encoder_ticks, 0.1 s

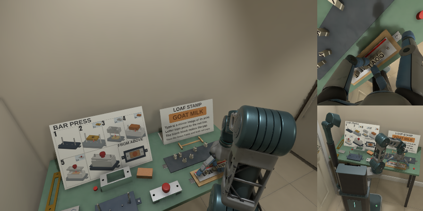R joints 75 -27 3 131 -2 47 140, 296 -360 821, 1 2 -100, -99 10 -1, 11, tips 0 -16 157, 112 0 148, 0 15 157, -111 0 148. Torso joints 481. Base. Camera 19 120 1474, 74 -41 -53, -48 -88 0
2902,1739,2077,3535,2025,2587,3635,11,0,-16,157,112,0,148,0,15,157,-111,0,148,481,0,0,2048

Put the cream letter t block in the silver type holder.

2890,1729,2074,3543,2053,2579,3636,0,0,-13,156,112,0,148,0,10,155,-112,0,148,481,0,0,2048
